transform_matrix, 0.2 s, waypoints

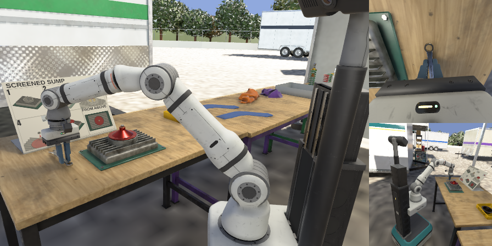R 697 -104 32, 0 0 -100, 63 77 0, 12. Base. Camera 213 685 461, 7 -94 -32, -100 -8 3
matrix: -0.775 0.632 -0.004 0.697 0.632 0.775 -0.003 -0.104 0.001 -0.005 -1.000 0.032; gripper: 0.012
base: 0.000 0.000 0.000

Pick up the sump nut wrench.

matrix: -0.698 0.716 0.004 0.682 0.716 0.698 -0.003 -0.107 -0.005 0.001 -1.000 0.073; gripper: 0.000
